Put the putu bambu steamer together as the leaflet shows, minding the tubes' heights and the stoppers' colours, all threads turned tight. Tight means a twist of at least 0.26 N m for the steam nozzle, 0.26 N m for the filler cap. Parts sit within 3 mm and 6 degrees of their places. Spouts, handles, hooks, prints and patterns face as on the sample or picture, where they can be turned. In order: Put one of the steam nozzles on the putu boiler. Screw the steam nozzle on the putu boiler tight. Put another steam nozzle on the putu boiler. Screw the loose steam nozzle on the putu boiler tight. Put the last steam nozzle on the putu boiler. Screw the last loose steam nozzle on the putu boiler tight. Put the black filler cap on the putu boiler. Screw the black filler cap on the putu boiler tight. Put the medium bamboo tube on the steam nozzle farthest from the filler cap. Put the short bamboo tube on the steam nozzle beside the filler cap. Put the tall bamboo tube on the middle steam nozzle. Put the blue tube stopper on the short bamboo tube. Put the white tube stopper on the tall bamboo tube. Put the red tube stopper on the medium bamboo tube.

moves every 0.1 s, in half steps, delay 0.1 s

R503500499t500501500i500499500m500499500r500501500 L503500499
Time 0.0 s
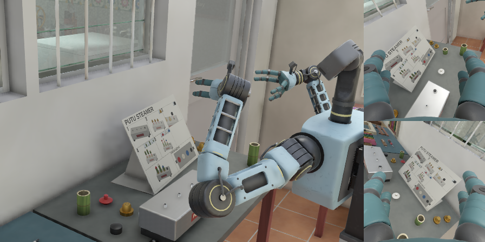C520 R590615692407519468462460584112t519434631i519566631m481566631r481434631e667664670 L530598589489533594598520505112t519566631i519434631m481434631r481566631e523638490

R510510508496502492500t500512500i500488500m500488500r500512500
R524530523490504480500
R543556543478510459500t500511500i500489500m500489500r500511500
R560582562468518439500t500511499i500490499m500490499r500510499
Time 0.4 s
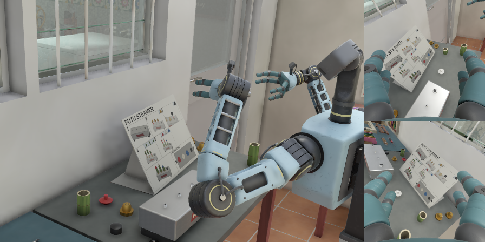C520 R591618694408523468461465585095t519445631i519556632m481556632r481444632e668664670 L530598589489533594598520505112t519566631i519434631m481434631r481566631e523638490

R563586565465522434500t500511500i500490500m500490500r500510500
R557576559471520442500t500511500i500489500m500489500r500511500
R540552538481514462500t500505500i500490500m500490500r500510500
R523528520490508478500t500504500i500496500m500496500r500504500
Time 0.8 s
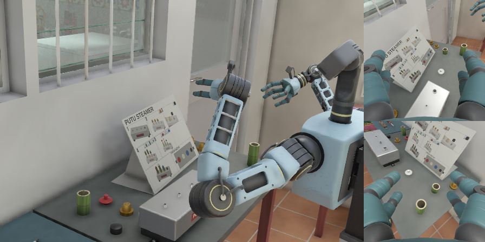C520 R601631704417547471464494593071t519458631i519544631m481544631r481456631e677658672 L530598589489533594598520505112t519566631i519434631m481434631r481566631e523638490

R511510506497504491500i500496500m500496500r500504500
Rt500509499i500488499m500488499r500512499
R501498498t500502500i500498500m500498500r500502500 L501498496
Rt500510499i500485498m500485498r500515498
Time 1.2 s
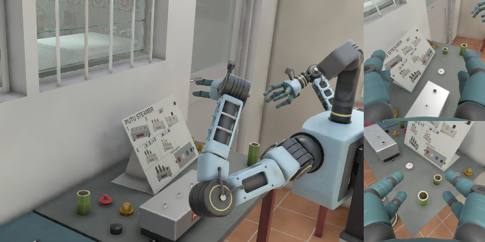C520 R603634706419551471466499594057t519463631i519536631m481536631r481464631e679656672 L530598589489533594598520505112t519566631i519434631m481434631r481566631e523638490

Rt500496500i500504500m500504500r500496500
Rt500496500 B501500502
B505499511
B512498525
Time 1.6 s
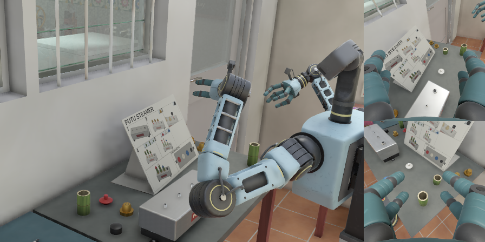C520 R601634706419551471465499594060t519461631i519537631m481537631r481463631e677656673 L530598588488533594598520506112t519566631i519434631m481434631r481566631e524638489

B519496541
B526495554
B531495565
B534495572
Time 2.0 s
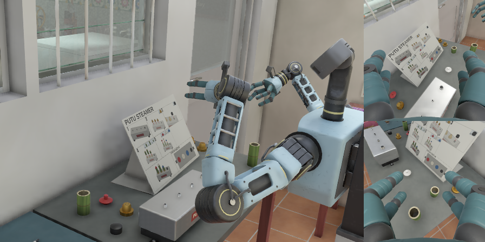C520 R579634708423551461455499589062t519461631i519539631m481539631r481461631e662656682 L522598583477533591596520517112t519566631i519434631m481434631r481566631e527638485

B536495576
B536495577
B535495575
B532495568
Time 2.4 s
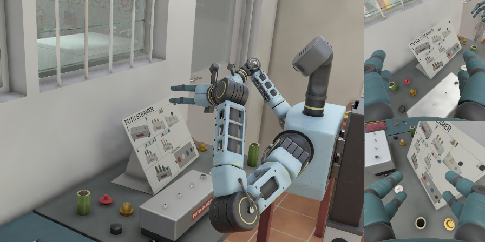C520 R534634703435551444434499575062t519461631i519539631m481539631r481461631e616656699 L508598568456533583590520540112t519566631i519434631m481434631r481566631e538638473

B528495559
B522496547
B515497533
B508499518
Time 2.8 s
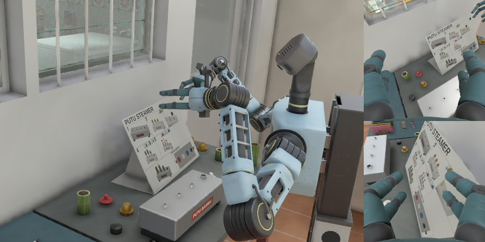C520 R508634695444551435424499565062t519461631i519539631m481539631r481461631e591656703 L502598558444533576583520552112t519566631i519434631m481434631r481566631e545638468

hold
hold
hold
hold
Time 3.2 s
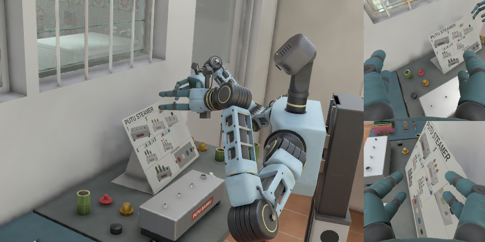C520 R507634694444551435424499565062t519461631i519539631m481539631r481461631e589656703 L503598557443533576582520553112t519566631i519434631m481434631r481566631e546638468

hold
hold
hold
R503498503501500498500
